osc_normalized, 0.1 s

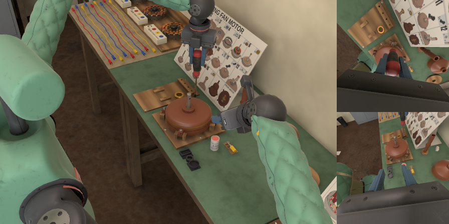R 576 -96 245, 2 77 -64, 100 -2 0, 46. L 678 218 218, 0 1 -100, 69 -72 -1, 29. Camera 59 -757 963, 35 68 -65, 89 -46 -1

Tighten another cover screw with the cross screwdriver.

[0.000, 0.000, 0.000, 0.000, 0.000, 0.000, 0.16, 0.002, 0.001, -0.017, 0.001, 0.003, 0.172, 1.00]
